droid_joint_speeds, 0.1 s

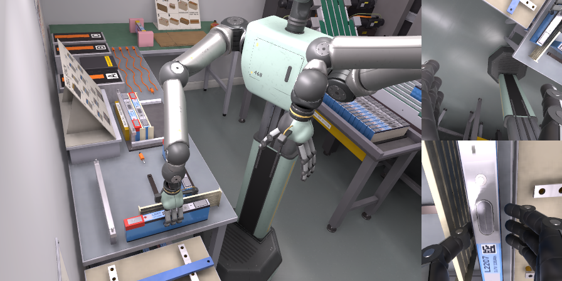R joints 81 1 -116 58 -65 5 85, 578 -37 82, -2 -4 -100, 42 91 -4, 36, tips 0 -28 145, 23 25 147, 0 25 147, -23 25 146. L joints 151 44 -131 125 -72 37 -108, 423 248 466, 0 0 -100, 0 -100 0, 126, tips 0 76 145, 23 -74 147, 0 -74 147, -23 -74 147. Torso joints 926. Base. Camera 1116 483 1039, -64 -46 -62, -66 75 12

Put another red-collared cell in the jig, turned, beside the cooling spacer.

[0.00, -0.01, 0.00, -0.01, 0.00, 0.00, 0.00, 0.75, 0.000, 0.000, 0.000, 0.000, -0.024, 0.000, 0.000, -0.019, 0.000, 0.000, -0.019, 0.000, 0.00, 0.01, -0.01, 0.00, 0.00, 0.00, -0.01, 0.00, 0.000, 0.000, 0.000, 0.000, 0.000, 0.000, 0.000, 0.000, 0.000, 0.000, 0.000, 0.000, 0.000, 0.000, 0.000, 0.00]
